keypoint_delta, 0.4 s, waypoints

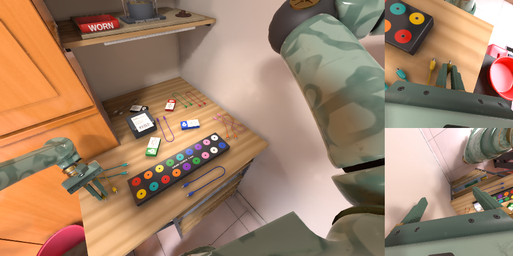R 432 210 164, 0 100 0, -94 0 -34, 110. L -337 566 189, 47 79 -40, -66 1 -75, 11. Base. Head -20 47. Camera 590, 0 73 68, 100 0 0

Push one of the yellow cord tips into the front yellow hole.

R500500500 L503403504484520531475516510 B500500500
